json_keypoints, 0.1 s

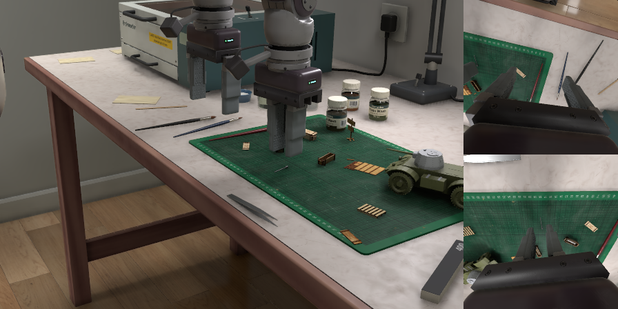R 557 -63 45, 1 -1 -100, -14 99 -1, 24. L 533 106 80, 0 0 -100, 0 100 0, 94. Camera 3 -748 374, 52 77 -37, 83 -55 0
{"right": {"points": [556.4, -62.5, 164.6, 560.0, -85.1, 44.8, 554.0, -41.4, 44.5]}, "left": {"points": [533.4, 106.3, 199.6, 533.1, 163.4, 79.6, 533.2, 49.4, 79.5]}}

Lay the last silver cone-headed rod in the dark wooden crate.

{"right": {"points": [553.4, -61.0, 162.6, 555.8, -84.5, 42.9, 550.5, -40.7, 42.3]}, "left": {"points": [533.5, 106.3, 199.5, 533.3, 163.3, 79.6, 533.3, 49.3, 79.5]}}
